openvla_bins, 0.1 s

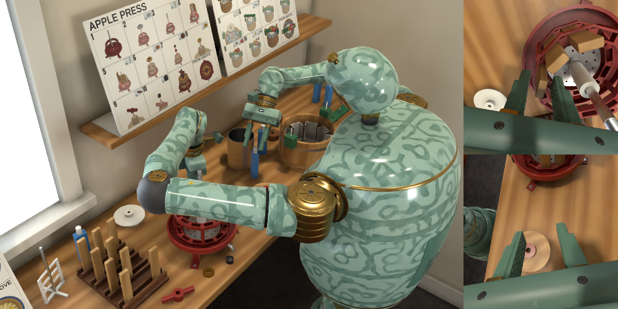R 67 -29 1514, -27 96 -4, -91 -25 32, 41. L -109 88 1399, -1 81 59, 35 55 -75, 28. Base. Camera 1057, 1 -81 -59

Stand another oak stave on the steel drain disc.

128 128 128 128 128 128 94 127 119 121 128 128 128 65 128 128 128
